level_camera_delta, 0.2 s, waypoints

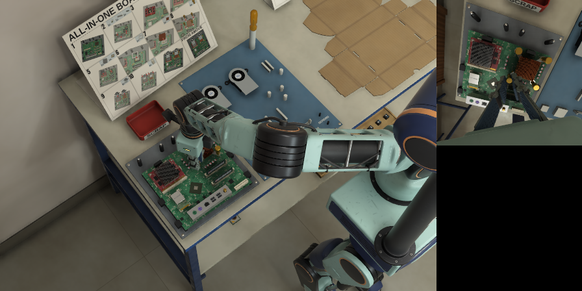R -85 1450 718, -1 100 1, 35 0 94, 15. Base. Camera 1521, -2 88 47, 100 2 0

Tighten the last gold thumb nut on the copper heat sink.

R498498503502447500508 B500500500
